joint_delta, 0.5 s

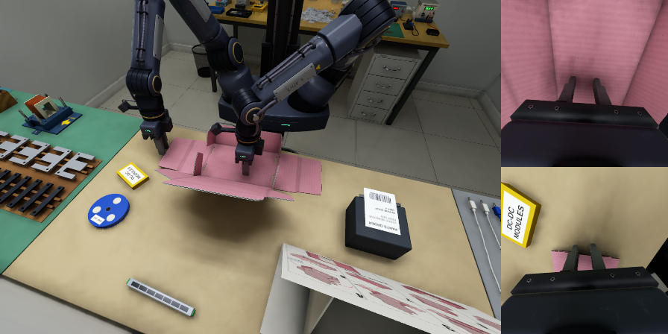R joints 15 21 -5 112 -24 35 82, 420 -348 15, 13 0 -99, -99 -9 -13, 22. L joints -20 55 20 86 -39 60 -34, 455 -57 15, 0 0 -100, -100 7 0, 34. Torso joints 430. Base. Camera 906 7 554, -64 -8 -76, -14 99 2

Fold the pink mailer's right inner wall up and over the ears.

R448497454519497481652501 L503512495504496486503501 T499 B500500500
